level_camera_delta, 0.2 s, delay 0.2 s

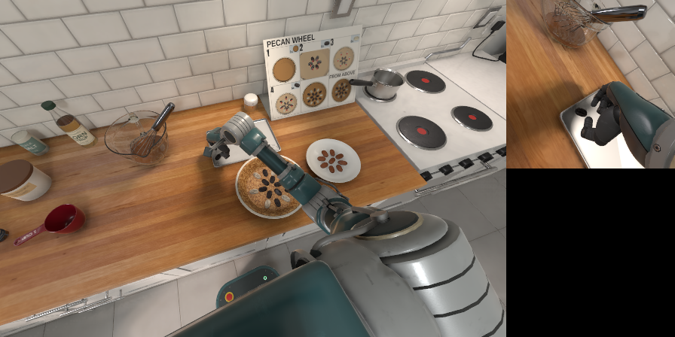R -127 590 435, 0 100 0, -73 0 68, 13, tips 18 27 106, 17 66 108, 7 44 74, -9 40 66, -21 39 59. Base. Head -24 58. Camera 616, 0 85 52, 100 0 0

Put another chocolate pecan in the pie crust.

R497516497t500499500i500499500m500500499r500500500l501500500 B500500500
